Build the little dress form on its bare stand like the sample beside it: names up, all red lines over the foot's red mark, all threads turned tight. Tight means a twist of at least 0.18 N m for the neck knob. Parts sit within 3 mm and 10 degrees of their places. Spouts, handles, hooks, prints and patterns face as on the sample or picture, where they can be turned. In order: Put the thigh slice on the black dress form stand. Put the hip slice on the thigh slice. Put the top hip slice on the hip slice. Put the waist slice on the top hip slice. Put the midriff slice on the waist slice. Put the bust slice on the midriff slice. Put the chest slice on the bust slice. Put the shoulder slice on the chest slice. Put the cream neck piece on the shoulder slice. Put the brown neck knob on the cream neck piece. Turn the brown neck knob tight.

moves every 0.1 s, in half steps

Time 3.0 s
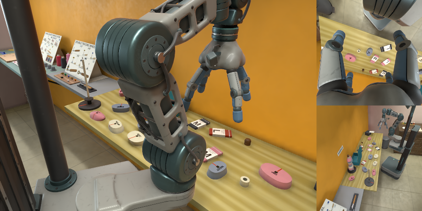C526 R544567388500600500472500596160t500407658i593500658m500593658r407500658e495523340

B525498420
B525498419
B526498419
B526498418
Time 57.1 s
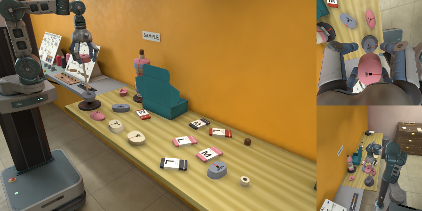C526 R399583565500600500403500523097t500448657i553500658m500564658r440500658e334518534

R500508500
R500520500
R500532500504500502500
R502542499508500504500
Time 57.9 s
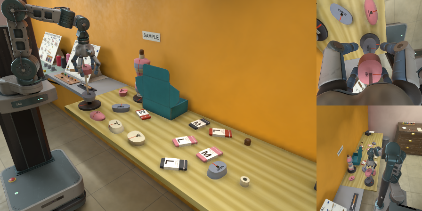C526 R400603565494599510403492523097t500448657i553500658m500564658r440500658e339518533

R502586499
R500592500503500500500
R500594500
R500592500
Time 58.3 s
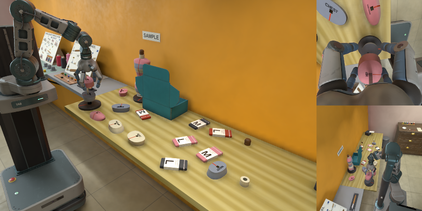C526 R400620565493599512403490523097t500448657i552500658m500563658r440500658e347519535

R500570500
R500548500
R500534500
R499528498
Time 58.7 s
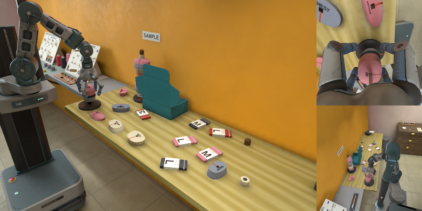C526 R400633565493599512403490523097t500448657i552500658m500563658r440500658e354521537

R500522500
R500518500
R500512500
R500508500t500490501i509500500m500455490r542500490
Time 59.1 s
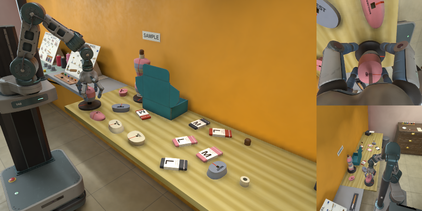C526 R400637565493599512403490523097t500448657i553500658m500564658r440500658e356522538

Rt500478501i521500500m500465496r530500496
R500502500t500476500i524500500m500471499r524500499
Rm500473499r521500500
Rm500476500r519500500
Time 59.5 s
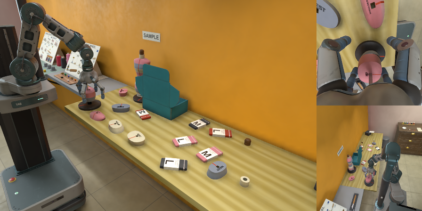C526 R400637565493599512403490523121t500424658i574500658m500564659r439500659e356522538

Rm500478500r516500501
Rm500481500r513500500
Rm500484500r510500500
Rm500486500r507500500
Rm500489500r504500500
Rm500492500r502500500
Rm500494500r499500500
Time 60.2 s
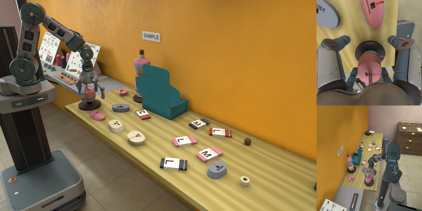C526 R400637565493599512403490523123t500422657i577500658m500564659r436500660e356522538

Rm500497501r497500500
Rm500499500r494500499
Rm500502500r493500499
Rm500504500r492500499
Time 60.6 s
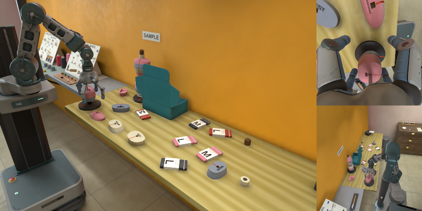C526 R399637565493599512403490523125t500422657i577500658m500566659r430500659e356522538

Rm500506499r492500498
Rm500507499r494500499
Rm500507498r496500499
Rm500507499
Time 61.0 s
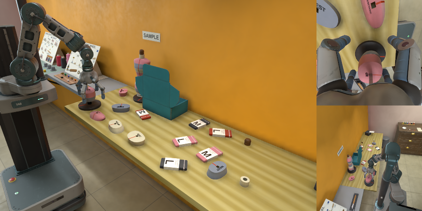C526 R400637565493599512403491523132t500422657i577500658m500574658r424500658e356522538

Rm500505499
R499498498r499500500
R503486493
R506472488497500500500
